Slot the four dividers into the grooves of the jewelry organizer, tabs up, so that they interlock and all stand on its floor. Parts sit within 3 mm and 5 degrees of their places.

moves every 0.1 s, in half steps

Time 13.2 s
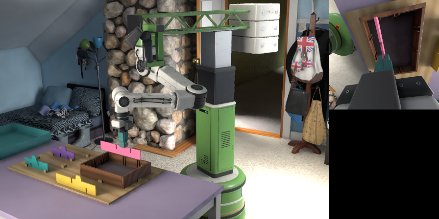C516 R449668685500600500442500418004e531614696

R500512500
hold
hold
R500508500
R502520500
R502526500
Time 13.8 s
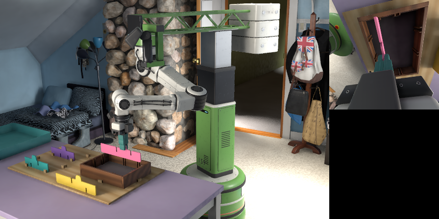C516 R449671685500600500442500419004e531616697

R502526500
R502524500
R500524500e500506504
R500530500
R500536500
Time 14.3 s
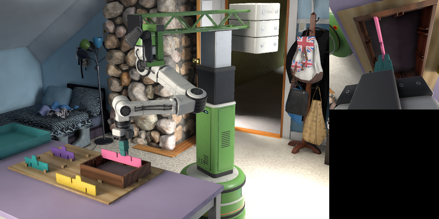C516 R449678685500600500442500419004e531619698

R500536500
R500532500
R500524500
R500516502
hold
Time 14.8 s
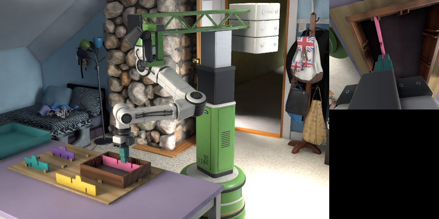C516 R449686685500600500442500419004e531623700

hold
hold
R500502500500500500511
hold
hold
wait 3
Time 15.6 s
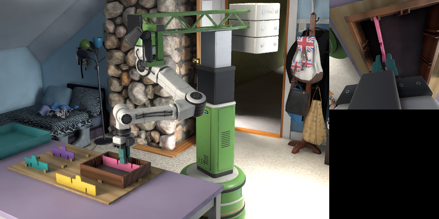C516 R449687685500600500442500419015e531624700

hold
hold
R500488500500500500518
R500472500
R500448500e504472488
R494432502e497462480
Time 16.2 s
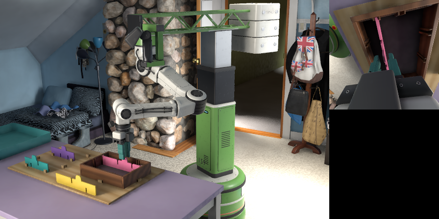C516 R449679685500600500442500419029e531621699

R476434505
R450448509
R420472514
R398490517
R383500521e383506451
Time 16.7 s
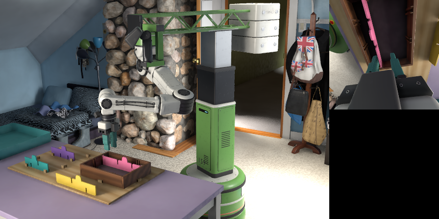C516 R434670687500600500442500419033e516617689

R381502521e379502457
R379502521e377502467
R381502521e377502477
R381500521e378500487
R381500521e378498495
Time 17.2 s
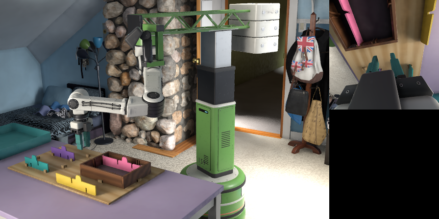C516 R399670693501600500442501419033e484618680

R379502521e378496503
R379502519e382490509
R379500519
R379500519
R381502521
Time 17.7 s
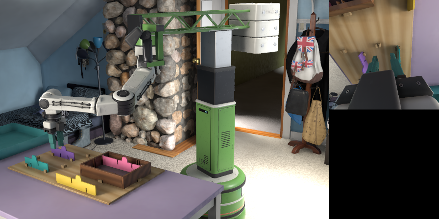C516 R367671698501600501442501419033e452616683

R383500519
R390500517e397478543
R402504513e409478546
R424514510
R448524507
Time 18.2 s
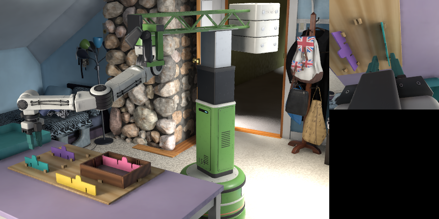C516 R343673703501600501442501419033e426612695

R472526501
R490520498
R498512498
hold
hold
hold
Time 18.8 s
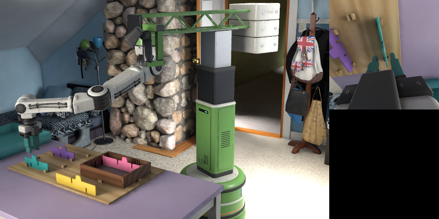C516 R340677703500600500442500419033e423613698

R502510498
R504524498
R504542498
R502548498500500500482
R500542502
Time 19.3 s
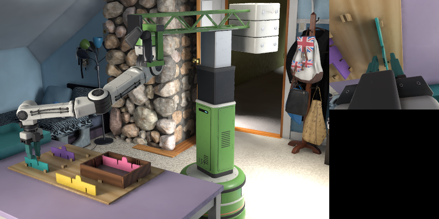C516 R341686702500600500442500419033e423617699

R500526500
R500512500
hold
hold
R500498500500500500485
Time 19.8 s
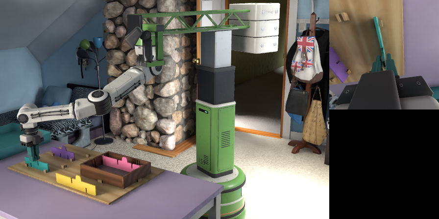C516 R341688702500600500442500419011e423619700

hold
hold
hold
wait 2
R502486500
R502470500e502482490
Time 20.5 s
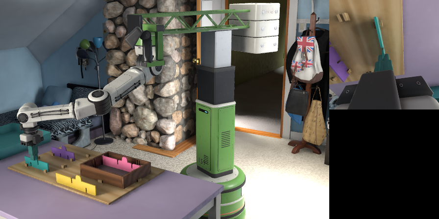C516 R341686702500600500442500419004e423619700

R500446500e502470486
R500428500e502464484
R504408500e507456480
R514404496500504500500
R542424489500516500500
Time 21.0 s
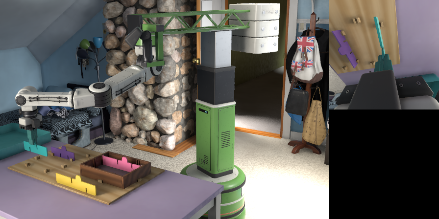C516 R343666702499600500440499420004e425609695

R570454482500528498500
R597478473500538498500
R613492469500546498500e609506447
R621500467502548498500e619504451
R621500469502548498500
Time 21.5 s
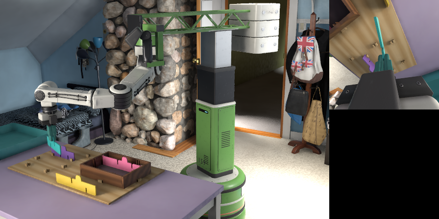C516 R370661694500600500415500447004e448609683

R621502469502548498500
R623502467500550500500
R623502467500550500500e624498485
R623500469500548498500e622494493
R621500469500548498500e622490501
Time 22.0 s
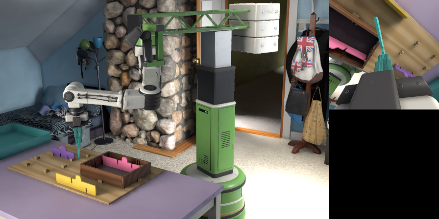C516 R401662687500600500401500489004e480609678

R621500467500548498500
R621500467502548498500
R621500467502548498500
R621500467500548500500e619488537
R619500469500548500500e615482543
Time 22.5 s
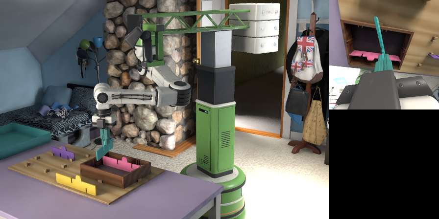C516 R433662678500600500405500532004e513607684

R613500471500546500500e603482547
R601504473500540498500e589486546
R577520480500530498500e565500540
R550534485500520500500e537510529
R526534493500510500500
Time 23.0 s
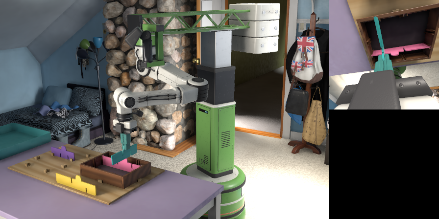C516 R454667673500600500418500557004e533606695

R510524498500504500500
hold
R500504500
hold
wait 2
R500508500
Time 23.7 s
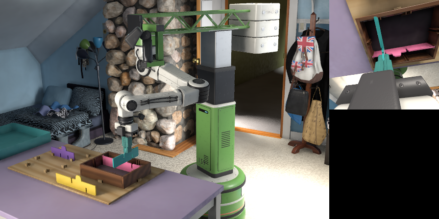C516 R454669673500600500418500558004e534608696

R498520500
R498528500
R500528502
R500524502
R500522500
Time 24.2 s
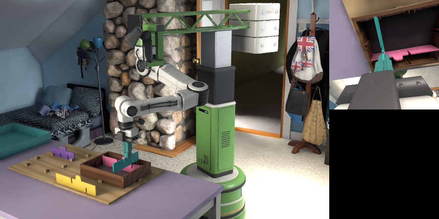C516 R454675673500600500418500558004e533611697

R500528500
R500536500
R500538500
R500534500
R500524500e498506500
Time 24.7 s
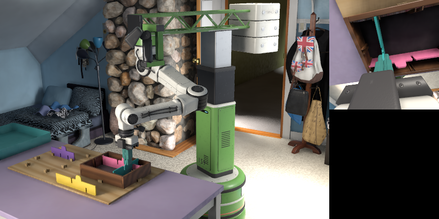C516 R454684673500600500418500558004e532616698

R500516500
hold
hold
R500502500500500500511
hold
hold
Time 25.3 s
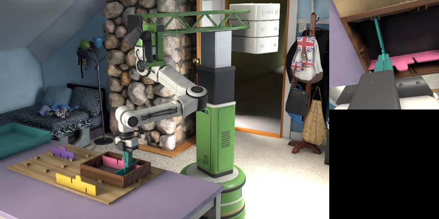C516 R454686673500600500419500558004e532616698

hold
hold
hold
R500488502500500500518
R500474502
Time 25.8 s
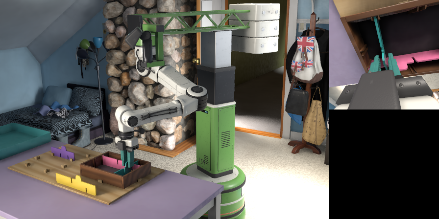C516 R454685673500600500418500558028e532616698

R500450500
R498434498500504500500
R488434492500512500500
R474448483500524500500
R457470473500540500500
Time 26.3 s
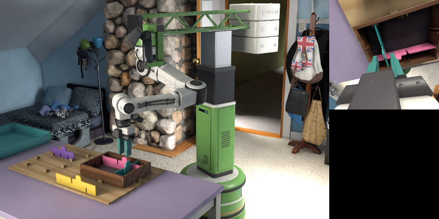C516 R450671670500600500426500568033e531609694

R441490464500554500500e441478458
R431500458500562500500e431480456
R429500458498564500500
R429502458498564500500
R429500456498566500500
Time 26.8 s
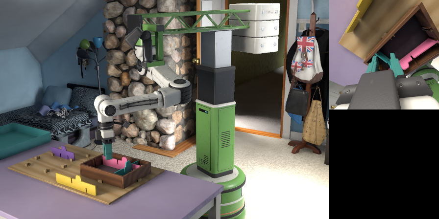C516 R433671659500600500474500597033e513605684

R429500454500566500500
R429500456500566502500
R429502456500564502500e422490480
R431502456498564500500e424488484
R435502460498560500500e424494488
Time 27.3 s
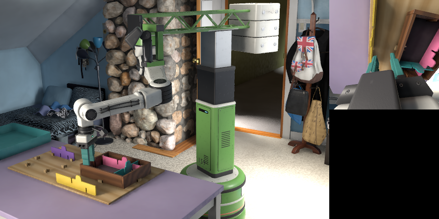C516 R414671648501600500532499595033e492603678

R441504466498554502500e432498492
R455514473498542502500
R469524479498530500500
R484528490500516500500
R494520496
